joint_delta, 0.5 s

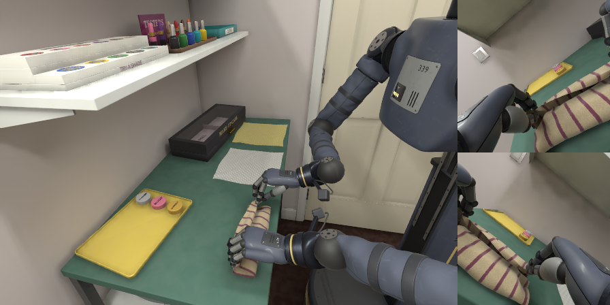R joints 31 8 -79 100 -37 -90 86, 490 47 517, 53 -3 -85, 84 -13 52, 0, tips 13 48 124, 22 51 126, 3 53 125, -13 47 121, -28 49 109. L joints 37 62 -77 108 -33 -30 103, 543 232 508, 49 -17 -85, -82 23 -52, 0, tips 15 -51 122, 21 -62 125, 4 -60 124, -13 -58 121, -28 -60 109. Torso joints 729. Base. Camera 524 623 1021, 8 -86 -50, -100 -6 -6

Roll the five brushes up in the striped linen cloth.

R470489430444348485583500t506531484i498480491m501490495r500501501l500500500 L343483608463133486759500t503478488i499515495m500506497r500500500l500500500 B500500500
